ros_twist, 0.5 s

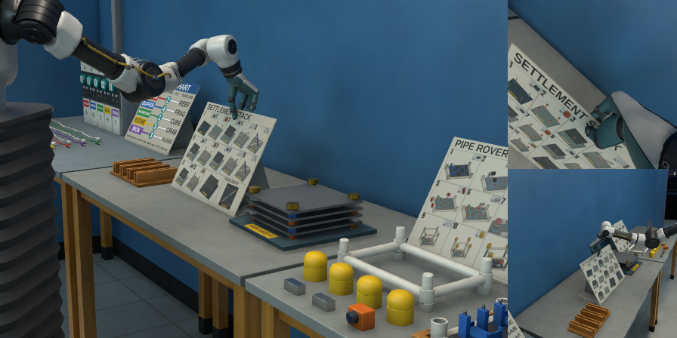R 581 -512 252, -13 12 -98, 79 -58 -17, 0, tips 15 38 123, 22 52 126, 5 50 124, -13 48 122, -27 49 109. Base. Camera -1663 -1131 615, 95 24 -22, 25 -97 0

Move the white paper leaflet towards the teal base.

twist: {linear: {x: 0.001, y: 0.000, z: -0.001}, angular: {x: 0.00, y: 0.00, z: 0.00}}
gripper: {position: 0.039}
thumb: {thumb_x: 0.005, thumb_y: -0.054, thumb_z: 0.007}
index: {index_x: 0.002, index_y: 0.064, index_z: -0.002}
middle: {middle_x: 0.000, middle_y: 0.046, middle_z: 0.003}
ring: {ring_x: -0.003, ring_y: 0.049, ring_z: 0.000}
little: {little_x: -0.002, little_y: 0.048, little_z: 0.001}
cmd_vel: {linear: {x: 0.000, y: 0.000}, angular: {z: 0.000}}
